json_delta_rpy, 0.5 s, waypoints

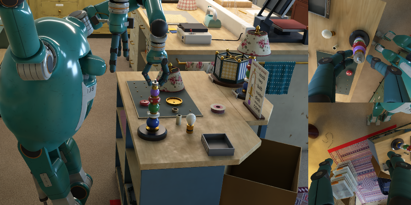R 308 -315 1248, 0 0 -100, 0 100 0, 126, tips 0 -75 146, 12 74 147, -12 74 147. L 391 106 1015, 0 0 -100, -87 -49 0, 31, tips 0 25 145, 12 -24 147, -12 -23 146. Base. Camera 531 -1464 1651, -8 90 -42, 99 12 6

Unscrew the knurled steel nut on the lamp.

{"right": {"position": {"x": -0.2, "y": 0.2, "z": 0.6}, "rotation": {"roll": 0.0, "pitch": -0.2, "yaw": 0.0}}, "left": {"position": {"x": -0.2, "y": 1.7, "z": 0.0}, "rotation": {"roll": 0.0, "pitch": 0.0, "yaw": -59.7}, "grip": 0.18, "thumb": {"thumb_x": 0.0, "thumb_y": -4.0, "thumb_z": 0.0}, "index": {"index_x": 0.0, "index_y": 5.0, "index_z": -1.0}, "middle": {"middle_x": 0.0, "middle_y": 4.0, "middle_z": 0.0}}, "base": {"forward": -0.2, "left": 0.2, "turn_left": 0.0}}
